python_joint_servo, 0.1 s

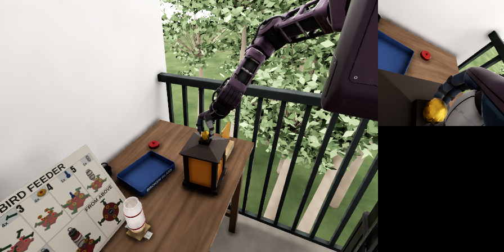R joints 69 40 -119 107 20 -72 121, 449 -160 995, -1 1 -100, 92 -39 -1, 34, tips 13 16 105, 20 62 105, 5 62 106, -9 34 55, -18 33 50. Torso joints 921. Base. Camera 127 430 1450, 47 -70 -53, -84 -54 -4
arm.servo_j([1.205, 0.691, -2.071, 1.871, 0.354, -1.256, 2.110])
arm.gripper.move(0.034)
arm.move_thumb(0.013, 0.016, 0.105)
arm.move_index(0.020, 0.062, 0.105)
arm.move_middle(0.005, 0.062, 0.106)
arm.move_ring(-0.009, 0.034, 0.055)
arm.move_little(-0.018, 0.033, 0.050)
torso.move(0.921)
base.move(0.000, 0.000, 0.000)

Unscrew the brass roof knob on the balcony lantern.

arm.servo_j([1.288, 0.516, -2.165, 1.771, 0.646, -1.430, 2.505])
arm.move_thumb(0.012, 0.016, 0.105)
torso.move(0.922)
